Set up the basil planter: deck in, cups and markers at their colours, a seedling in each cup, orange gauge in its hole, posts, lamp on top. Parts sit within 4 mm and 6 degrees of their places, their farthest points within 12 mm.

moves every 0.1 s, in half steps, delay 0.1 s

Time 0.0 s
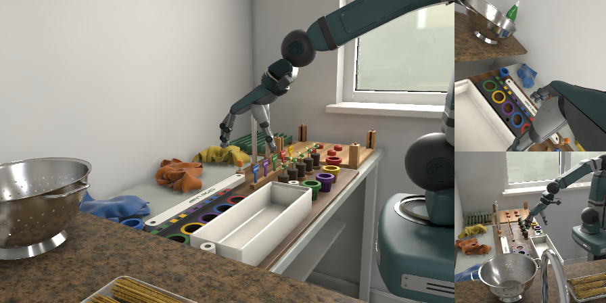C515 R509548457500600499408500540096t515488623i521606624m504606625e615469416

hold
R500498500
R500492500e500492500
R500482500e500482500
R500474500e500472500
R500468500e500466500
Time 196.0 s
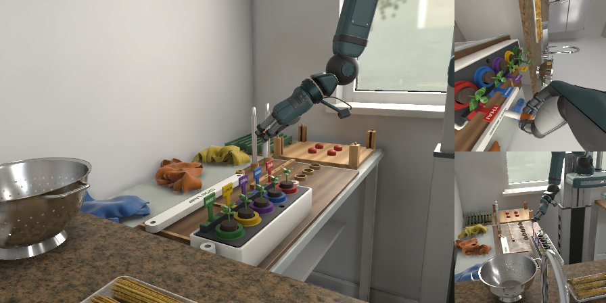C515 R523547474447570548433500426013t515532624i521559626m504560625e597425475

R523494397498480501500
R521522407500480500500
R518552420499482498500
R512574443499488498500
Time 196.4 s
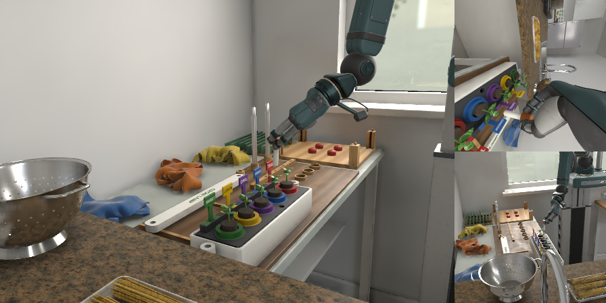C515 R528548454441570540444500417013t515532624i521559626m504560625e599424466

R507582465
R505570482500496500500
R504550494
R501524497
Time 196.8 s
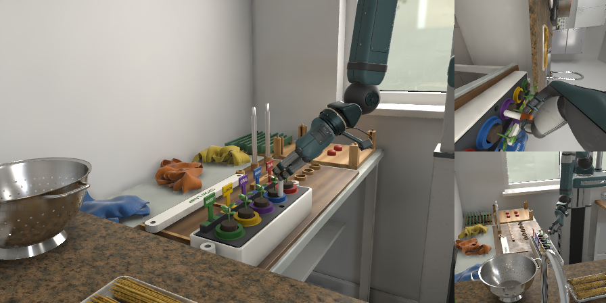C515 R529564447439571537448500415013t515532624i521559626m504560625e592436459

R502508499
hold
hold
R499504498497502499500
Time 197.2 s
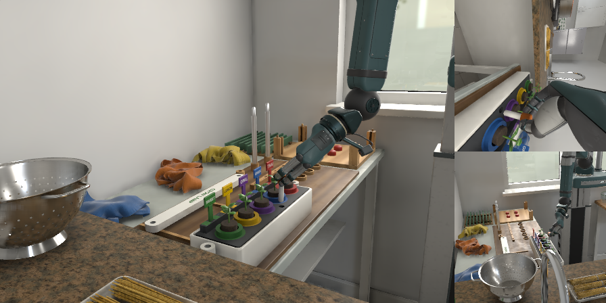C515 R529566447439571537448500415013t515532624i521559626m504560625e591440459

R500510496496502497500
R500512496
R502512499
R500512500
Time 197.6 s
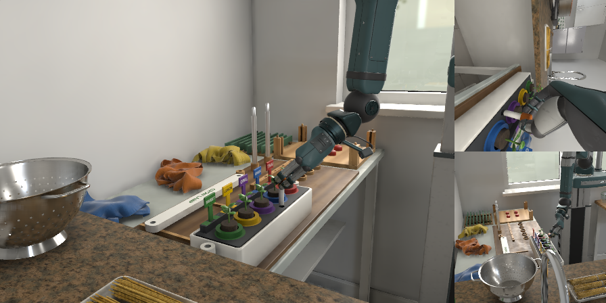C515 R529568447441572536447499415013t515532624i521559626m504560625e590441458

R500510500
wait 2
R500500500
hold
R500502500
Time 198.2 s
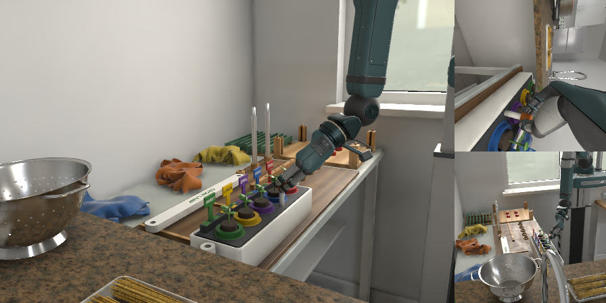C515 R529569447441572536447499415013t515532624i521559626m504560625e590443458

R500516500
R500530500
R500536500
R500534500
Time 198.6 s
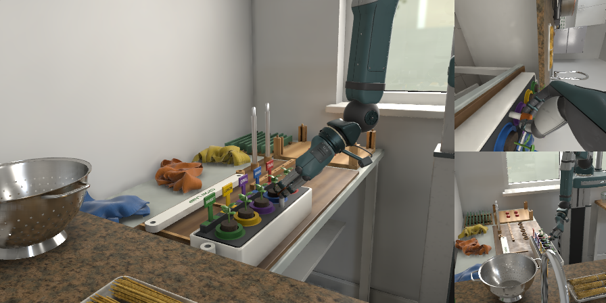C515 R529574447441572536447499415013t515532624i521559626m504560625e588446458

R500526500
R502520499
R500512500
R500504500
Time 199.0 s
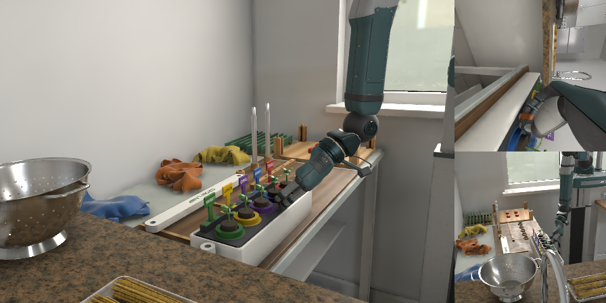C515 R529579447440572536447499415013t515532624i521559625m504560625e586451457

hold
R500502500t502511497m500497499
Rt502508498i500495498m500498499
Rt501503500i500498500m500499500
Rt500499500i500501500m500501500
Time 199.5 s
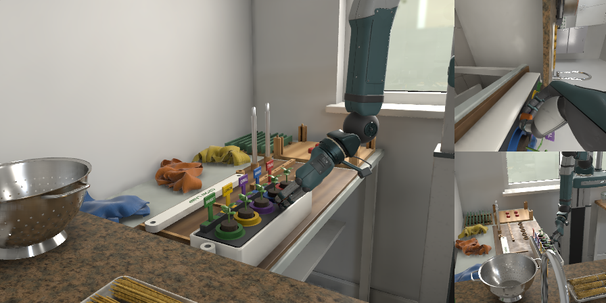C515 R529579447440572536447499415013t515532624i521559625m504560625e586452457

Rt500497500i500504500m500503500
Rt500496500i500506500m500505500
hold
Rt500499500
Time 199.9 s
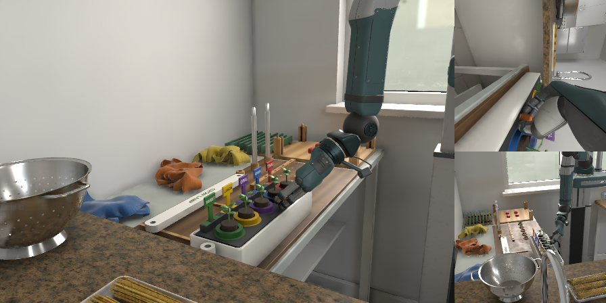C515 R529579447440572536447499415018t515528624i521560625m504563625e586452457

Ri500504501
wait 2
Ri501504501
hold
R500496500
R500478500
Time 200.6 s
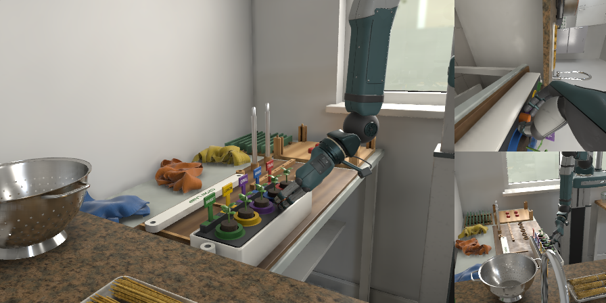C515 R529579447441572536447499415023t515527624i521564625m504565625e586452457

R499454503t500502500i500501500m500499500
R498428514497506499500i500499499
R496416533494512496500
R493430557489520492500i500499500
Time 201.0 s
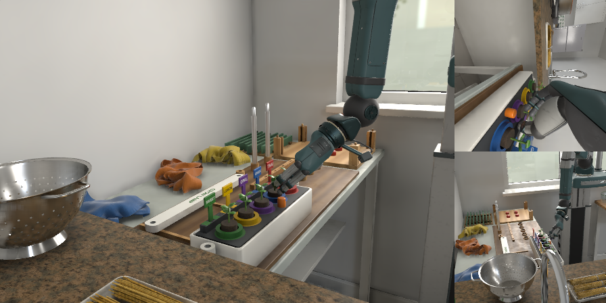C515 R529568448442573537445498416022t515528624i521566625m504564625e589443459

R492454578487528491500m500501500
R491470589486532489500
R490478592486532489500
R489480590485532492500
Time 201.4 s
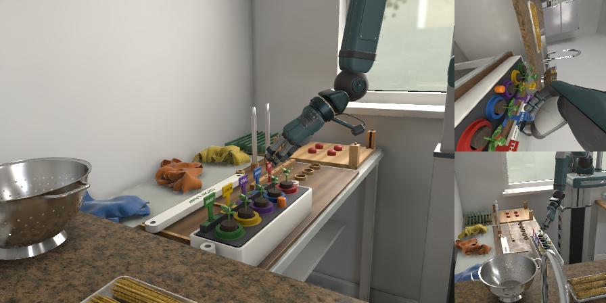C515 R528558464455580540429495429021t515529624i521565626m504565625e593431468

R489480590485532492500
R489480590485534492500
R490480592484534495500
R492482591484532495500
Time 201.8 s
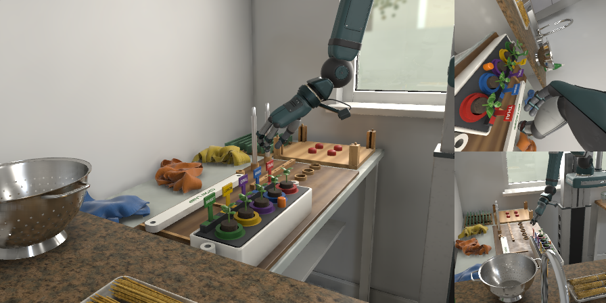C515 R526555483470587539414493449022t515529624i521565626m504565625e596427479

R492482591486532494500
R492480591485532496500
R493480593485534496500
R493482593485534496500
